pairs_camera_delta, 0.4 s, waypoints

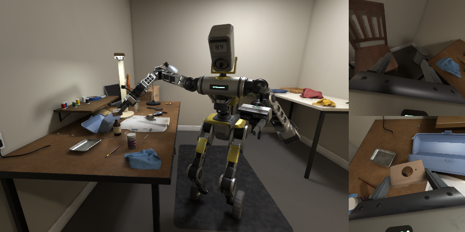R -358 -35 1087, -67 74 -7, -37 -25 89, 90. L 249 44 608, -67 55 -50, -68 -20 70, 80. Base. Camera 424, 0 -96 -28

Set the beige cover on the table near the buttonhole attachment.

R: position x=+0 y=+0 z=-1 rotation rx=+0.1 ry=+0.0 rz=+0.0 grip=-7 | L: position x=+0 y=+1 z=-1 rotation rx=+0.1 ry=+0.0 rz=+0.0 | base forward=-58 left=+2 turn_left=-2.6
